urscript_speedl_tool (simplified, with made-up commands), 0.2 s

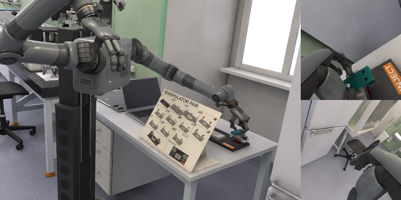R -121 184 902, 0 100 1, 82 0 -58, 96, tips 17 -13 122, 29 106 123, 6 107 125, -18 107 121. L 523 632 1501, 8 99 9, -74 0 67, 14, tips 17 -26 108, 26 -67 109, 6 -45 63, -14 -43 56. Base. Camera 715, 2 31 95, 100 -7 0

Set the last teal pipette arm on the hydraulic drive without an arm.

right: speedl(in_tool([0.000, 0.000, 0.000, 0.00, 0.00, 0.00]), a=5)
right: rq_move(0)
right: set_thumb([0.000, 0.000, 0.000])
right: set_index([0.000, 0.000, 0.000])
right: set_middle([0.000, 0.000, 0.000])
right: set_ring([0.000, 0.000, 0.000])
left: speedl(in_tool([0.003, -0.002, 0.028, 0.00, 0.00, 0.00]), a=5)
left: rq_move(255)
left: set_thumb([0.000, 0.000, 0.000])
left: set_index([0.000, 0.000, 0.000])
left: set_middle([0.000, 0.000, 0.000])
left: set_ring([0.000, 0.000, 0.000])
set_base([0.000, 0.000, 0.00])
